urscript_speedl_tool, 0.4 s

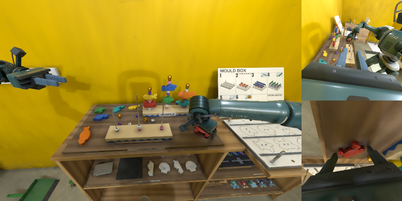R 254 378 349, 42 86 28, -55 0 83, 91. L -357 138 372, 99 16 -6, -6 0 -100, 27. Base. Camera 410, 0 52 86, 100 0 0

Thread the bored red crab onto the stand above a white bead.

speedl(in_tool([0.004, 0.001, 0.006, 0.00, 0.00, 0.00]), a=5) # right
rq_move(52) # right
speedl(in_tool([0.000, 0.000, 0.000, 0.00, 0.00, 0.00]), a=5) # left
rq_move(192) # left
set_base([0.000, 0.000, 0.000])
